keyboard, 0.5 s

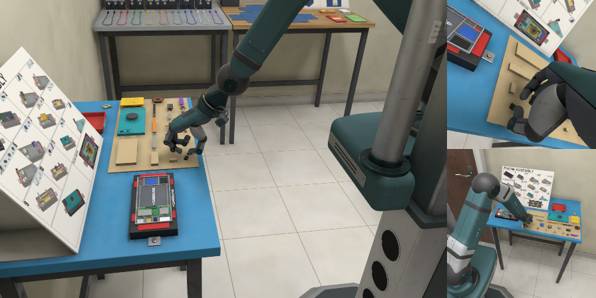R -82 526 821, 1 100 0, -98 1 19, 6, tips 18 32 106, 18 62 108, 7 44 74. Base. Camera 542, 1 53 85, 100 -3 0

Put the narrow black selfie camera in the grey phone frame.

> f10 x2 thumb 0 3 0 index 0 -2 0
